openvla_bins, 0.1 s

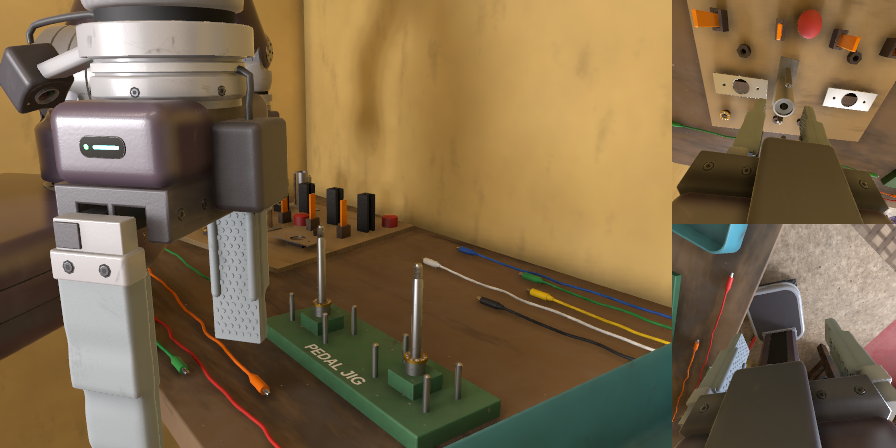R -68 65 282, 1 97 25, -29 24 -93, 94. L -146 -83 1088, 1 97 25, 69 18 -70, 43. Base. Camera 304, -1 -97 -25

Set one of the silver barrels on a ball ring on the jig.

128 128 128 128 128 128 255 128 135 130 128 129 129 115 128 128 128
